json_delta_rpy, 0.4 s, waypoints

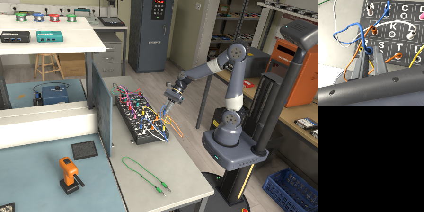R 384 -203 158, 56 22 -80, 40 -92 2, 12. Base. Camera 997 852 924, -40 -75 -52, -91 41 12

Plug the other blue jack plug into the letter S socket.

{"arm": {"position": {"x": 9.5, "y": -13.7, "z": -38.5}, "rotation": {"roll": 0.2, "pitch": 2.3, "yaw": 5.4}, "grip": 0.00}, "base": {"forward": 0.1, "left": 0.1, "turn_left": 0.0}}
